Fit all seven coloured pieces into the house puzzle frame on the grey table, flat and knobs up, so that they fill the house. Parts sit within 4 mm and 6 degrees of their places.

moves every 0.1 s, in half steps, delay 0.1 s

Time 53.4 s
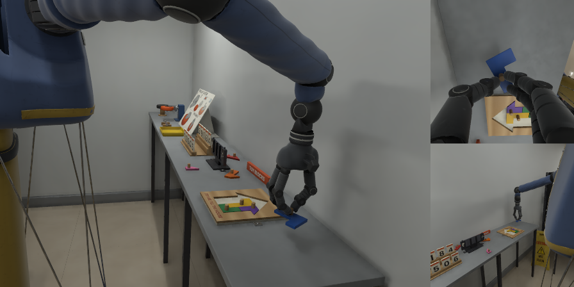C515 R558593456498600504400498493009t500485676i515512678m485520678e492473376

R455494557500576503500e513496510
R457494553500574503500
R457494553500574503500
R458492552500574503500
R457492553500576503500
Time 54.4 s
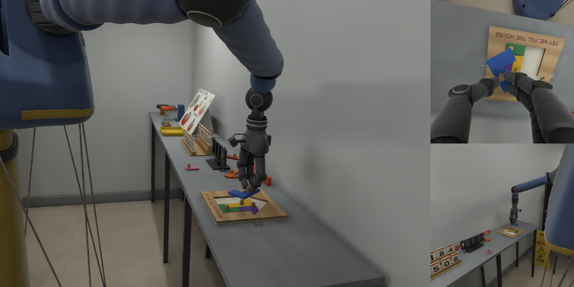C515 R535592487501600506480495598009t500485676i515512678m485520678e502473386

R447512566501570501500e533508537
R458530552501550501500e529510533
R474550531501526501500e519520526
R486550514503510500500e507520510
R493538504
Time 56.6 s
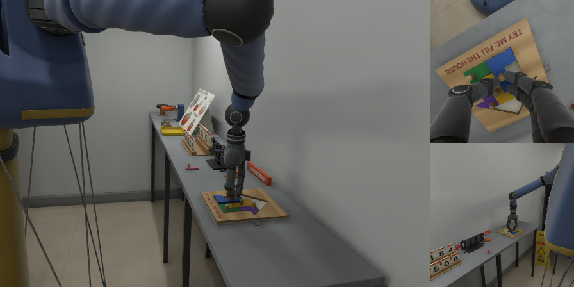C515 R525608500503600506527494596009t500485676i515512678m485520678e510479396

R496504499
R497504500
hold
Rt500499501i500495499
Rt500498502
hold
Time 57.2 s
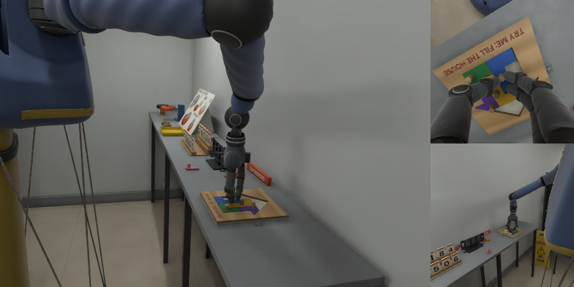C515 R525609499503600506527494596010t500483677i515512678m485520678e510480396

R497500500i500494498
Rt500501500i500494497
Rt500495500i500503500
Rt500496499
Rt500497499i500503500
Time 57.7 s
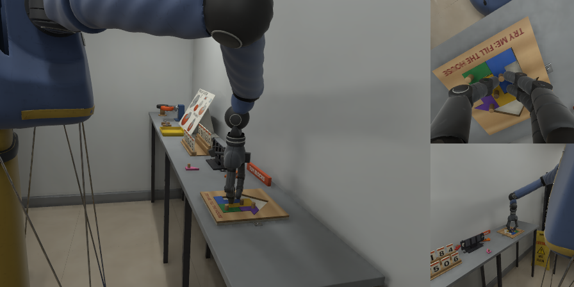C515 R525609499503600506527494596013t500481677i515513678m485520678e510480397

Rt500495500i500503499
Rt500494501
Rt500493502i500504500
Rt500496502i500504501
Rt500500502
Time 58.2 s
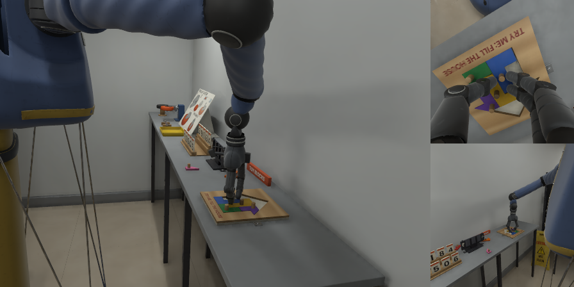C515 R525609499503600506527494596019t500477677i515517677m485520678e510480396

Rt500502501
Rt500503501
Rt500503501
hold
Rt500501500
R499496504t500497498i500503500m500501500
R497472506t500496498
R497442514501502499500
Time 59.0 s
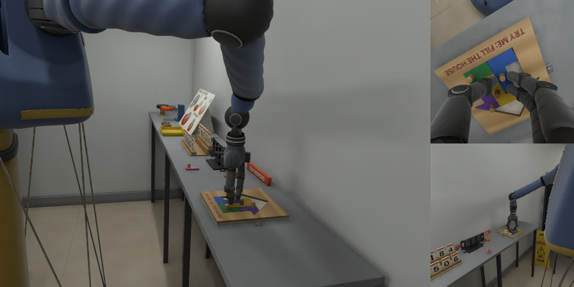C515 R525608499502600505527494596019t500479677i515520678m485521678e510479396

R499438551500506500500t500499500
R502454588497508500500e554486579
R507474616496510499500e571488610
R507490622496512499500
R505498623496514499500
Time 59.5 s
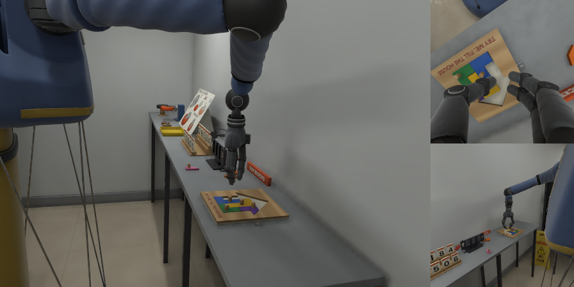C515 R526597520504600504534495594022t500477677i515522678m485521678e524476419

R506496620497514497500
R503496617497514497500e544502625
R503496617499514499500e537492629
R504496616499512499500
R504496610499512499500e522476626
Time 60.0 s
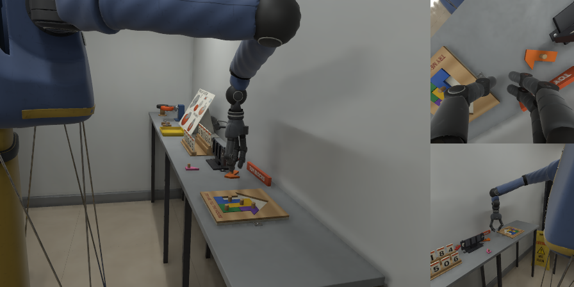C515 R529597556505600500547498588022t500477677i515522678m485521678e536476455

R504496593499510499500
R503494578499506499500e509476586
R501498552499504499500e503474567
R500496537e501480547
R498498518
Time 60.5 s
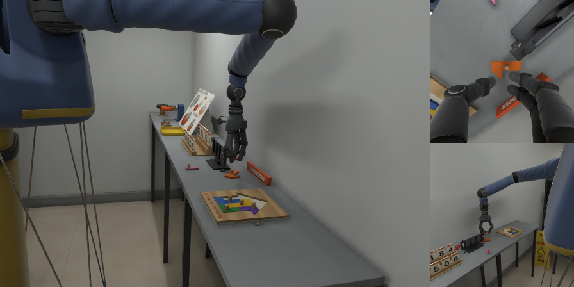C515 R530597575505600498552499585022t500477677i515522678m485521678e538468478

hold
hold
hold
hold
R497530503t500501500i500499500m500499500
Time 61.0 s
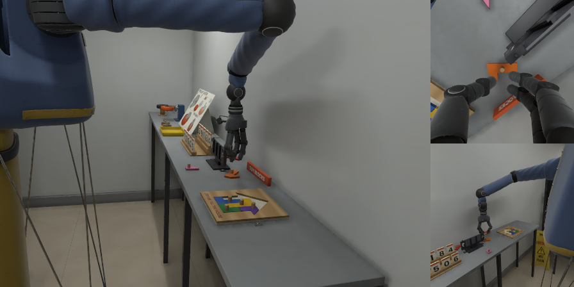C515 R530597575505600498552499585022t500477677i515522678m485521678e538468479

R497560503
R499562501
R497546500e500528503
R497524500
hold
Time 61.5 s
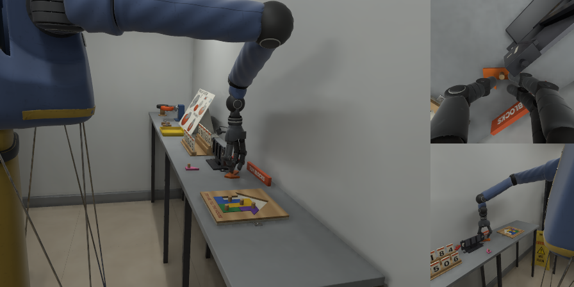C515 R530610575505600498552499585020t500478677i515521678m485520678e538476481

hold
hold
R497498500
hold
hold
Rt500504500i500497501
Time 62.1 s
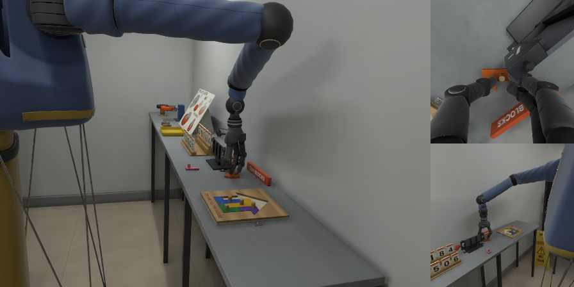C515 R530610575505600498552499585019t500479677i515520678m485520678e538476481

hold
Rt500505500
Ri500496500
Rt500502500i500495499
Ri500495499
Ri500495499
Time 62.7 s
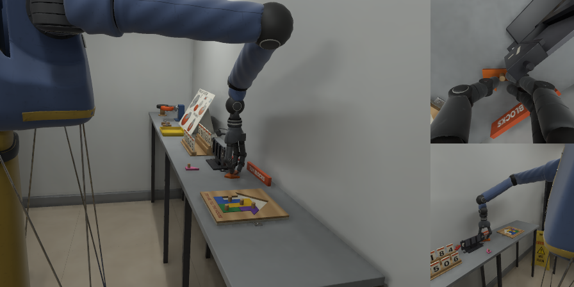C515 R530610575505600498552499585011t500483677i515515678m485520678e538476481

Ri500495499
Rt500501500i500495499
Ri500494498
Rt500503499i500494497
Ri500494498
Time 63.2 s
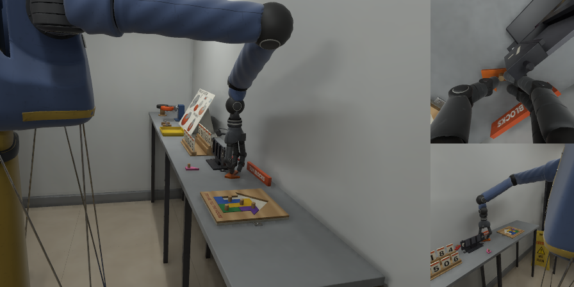C515 R530610575505600498552499585010t500483677i515511677m485520678e538476481

Rt500505498i500494497
R497490500
R497480500
R499460501e500478494
R497444503e502464493
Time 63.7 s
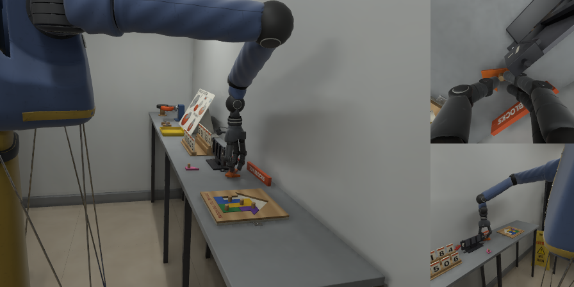C515 R530606575505600498552499585010t500483677i515511677m485520678e538474480

R497440503e500466492
R496450499e500474489
R499464499
hold
hold
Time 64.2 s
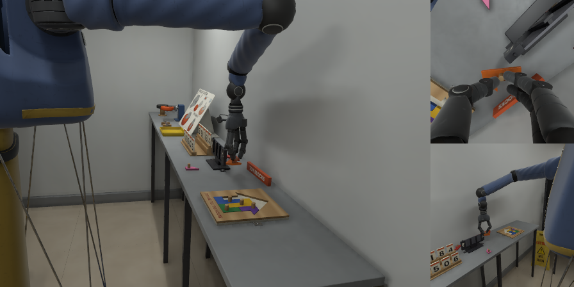C515 R530596575505600499552498585010t500484677i515511677m485520678e538467479

R497498503
R496496496500496500500
R495490466500472500500
R495486432500446500500
R495486421499434501500e494482416
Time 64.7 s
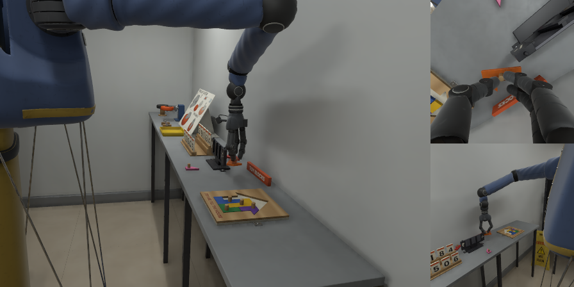C515 R530595568506600500533499594010t500484677i515511677m485520678e538465470

R495488426499430501500e491480428
R494492433499428501500e490484429
R495494438499428501500e488486431
R497494439499428501500e487488438
R495494441499428501500e485490433
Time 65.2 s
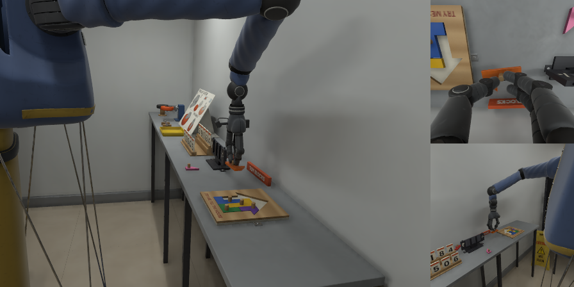C515 R529593549505600502466499594009t500484677i515511677m485520678e535460451

R495492438497428500500e484492435
R494494439497428500500e482492436
R494494439499428501500e480490436
R495492441500430500500
R495494435499430499500e473516423
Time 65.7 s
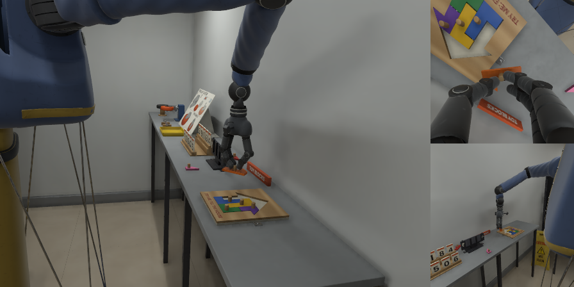C515 R528592532503600504414501551009t500484677i515511677m485520678e529457433

R495498432499428499500e469530416
R495506424497428500500
R495518424499434499500
R495538446500456500500
R495550474500480500500e489538474
